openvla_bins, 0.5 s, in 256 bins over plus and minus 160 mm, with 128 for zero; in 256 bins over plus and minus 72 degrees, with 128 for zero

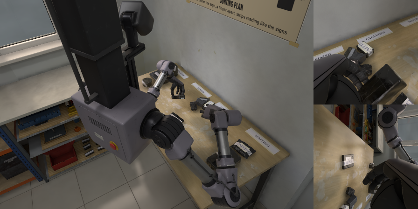R 306 65 1205, 36 8 93, -90 -23 37, 79, tips 15 -3 124, 24 91 125, 5 90 125, -15 90 122, -37 90 109. L 137 -55 1468, -5 98 21, -92 4 -40, 40, tips 15 -19 124, 23 -73 125, 5 -74 125, -13 -74 122, -33 -68 109. Base. Camera 1075, -9 -75 -66

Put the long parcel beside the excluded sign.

140 104 118 143 113 89 163 128 138 128 128 123 128 128 125 128 128 127 128 128 128 128 179 128 71 78 109 125 68 129 128 129 128 128 128 128 128 128 128 128 128 128 128 128 128 128 128
